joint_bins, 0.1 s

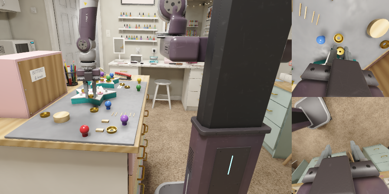R joints 13 22 34 113 -1 11 -90, 349 -257 178, 0 0 -100, 98 -22 0, 63. L joints 83 38 43 89 -2 10 108, 101 526 83, -1 0 -100, -15 99 0, 23. Torso joints 869. Base. Camera -646 351 348, 93 -10 -35, -10 -100 2

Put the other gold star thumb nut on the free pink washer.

128 128 128 128 128 128 128 171 114 129 126 127 129 130 166 35 128 128 128 128
